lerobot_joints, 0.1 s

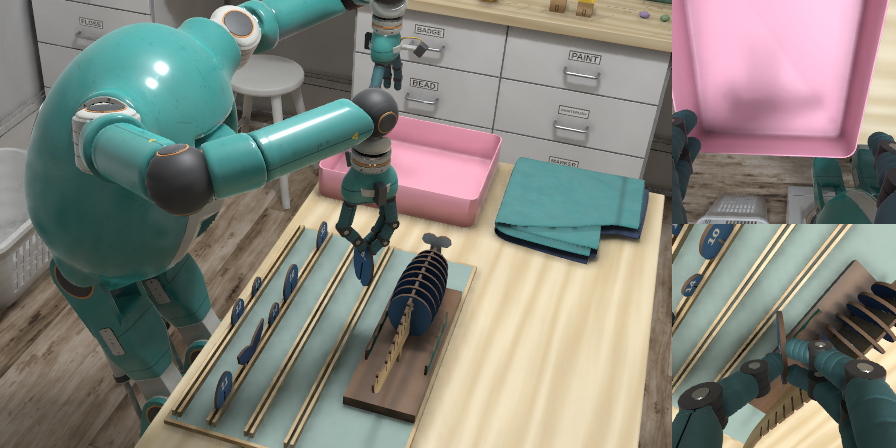R joints 115 70 -77 98 108 -94 11, 498 -203 187, 0 2 -100, 73 68 2, 0, tips 0 -7 145, 12 8 146, -12 7 146. L joints 77 85 -28 124 -72 109 -28, 373 287 189, 1 0 -100, 0 -100 0, 126, tips 0 75 145, 12 -74 147, -12 -74 147. Torso joints 439. Base. Camera 830 -1384 1062, -25 78 -57, 94 33 4
{"right_j1.pos": 115.3, "right_j2.pos": 69.6, "right_j3.pos": -77.3, "right_j4.pos": 97.7, "right_j5.pos": 108.0, "right_j6.pos": -93.5, "right_j7.pos": 11.3, "right_grip.pos": 0, "right_thumb_x.pos": 0.0, "right_thumb_y.pos": -7.5, "right_thumb_z.pos": 144.6, "right_index_x.pos": 11.5, "right_index_y.pos": 7.6, "right_index_z.pos": 146.3, "right_middle_x.pos": -11.5, "right_middle_y.pos": 7.3, "right_middle_z.pos": 146.5, "left_j1.pos": 77.4, "left_j2.pos": 85.0, "left_j3.pos": -28.4, "left_j4.pos": 123.7, "left_j5.pos": -71.5, "left_j6.pos": 109.3, "left_j7.pos": -27.9, "left_grip.pos": 100, "left_thumb_x.pos": 0.0, "left_thumb_y.pos": 75.1, "left_thumb_z.pos": 145.4, "left_index_x.pos": 11.5, "left_index_y.pos": -74.0, "left_index_z.pos": 146.6, "left_middle_x.pos": -11.5, "left_middle_y.pos": -74.0, "left_middle_z.pos": 146.6, "t1.pos": 439.2, "forward.pos": 0.0, "left.pos": 0.0, "turn_left.pos": 0.0}

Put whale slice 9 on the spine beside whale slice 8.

{"right_j1.pos": 115.1, "right_j2.pos": 67.5, "right_j3.pos": -75.8, "right_j4.pos": 89.2, "right_j5.pos": 107.2, "right_j6.pos": -96.2, "right_j7.pos": -10.0, "right_grip.pos": 0, "right_thumb_x.pos": 0.0, "right_thumb_y.pos": 13.3, "right_thumb_z.pos": 132.2, "right_index_x.pos": 11.5, "right_index_y.pos": -10.1, "right_index_z.pos": 137.7, "right_middle_x.pos": -11.5, "right_middle_y.pos": -10.5, "right_middle_z.pos": 137.1, "left_j1.pos": 77.5, "left_j2.pos": 85.0, "left_j3.pos": -28.3, "left_j4.pos": 123.7, "left_j5.pos": -71.5, "left_j6.pos": 109.4, "left_j7.pos": -27.9, "left_grip.pos": 100, "left_thumb_x.pos": 0.0, "left_thumb_y.pos": 75.1, "left_thumb_z.pos": 145.4, "left_index_x.pos": 11.5, "left_index_y.pos": -74.0, "left_index_z.pos": 146.6, "left_middle_x.pos": -11.5, "left_middle_y.pos": -74.0, "left_middle_z.pos": 146.6, "t1.pos": 438.8, "forward.pos": -0.1, "left.pos": 0.0, "turn_left.pos": 0.0}
